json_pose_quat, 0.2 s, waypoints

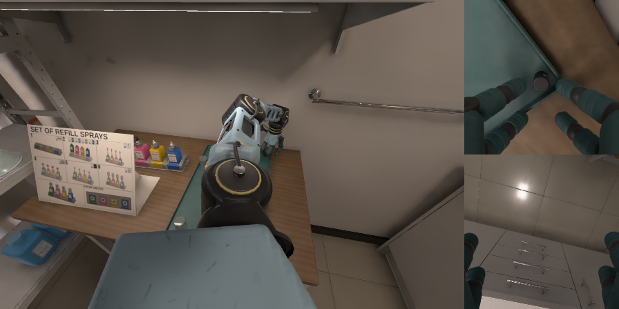R 536 -188 354, 0 0 -100, 0 100 0, 112, tips 19 -66 131, 19 66 131, -19 66 131, -19 -66 131. L 296 729 29, 0 0 -100, 81 59 0, 26, tips 18 21 131, 19 -21 131, -19 -21 131, -19 21 131. Base. Head 86 41. Camera 59 86 607, 5 75 -66, 100 -7 0
{"right": {"position": [0.536, -0.188, 0.354], "rotation": [0.001, 0.000, -1.000, 0.001], "gripper": 0.112, "thumb": [0.019, -0.066, 0.131], "index": [0.019, 0.066, 0.131], "middle": [-0.019, 0.066, 0.131], "ring": [-0.019, -0.066, 0.131]}, "left": {"position": [0.296, 0.729, 0.029], "rotation": [0.000, 0.454, 0.891, 0.001], "gripper": 0.026, "thumb": [0.018, 0.021, 0.131], "index": [0.019, -0.021, 0.131], "middle": [-0.019, -0.021, 0.131], "ring": [-0.019, 0.021, 0.131]}, "base": [0.000, 0.000, 0.000], "head": [1.499, 0.723]}

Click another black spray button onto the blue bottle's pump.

{"right": {"rotation": [0.001, 0.000, -1.000, 0.000]}, "left": {"rotation": [0.002, 0.459, 0.889, -0.001], "gripper": 0.016, "thumb": [0.018, 0.017, 0.131], "index": [0.019, -0.015, 0.131], "middle": [-0.019, -0.016, 0.131], "ring": [-0.019, 0.017, 0.131]}, "base": [0.000, 0.000, -0.001], "head": [1.497, 0.723]}
